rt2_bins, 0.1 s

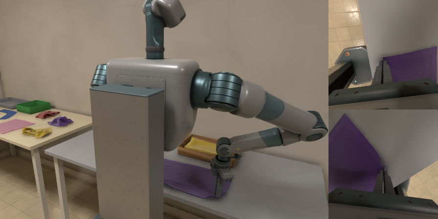R 316 -192 825, 6 6 -100, -74 -67 -9, 4. L 292 200 825, 16 0 -99, 99 0 16, 3. Base. Camera -666 -417 1532, 85 45 -28, 47 -88 1

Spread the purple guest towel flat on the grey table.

0 128 128 127 129 127 127 215 128 128 128 128 129 128 213 128 128 128
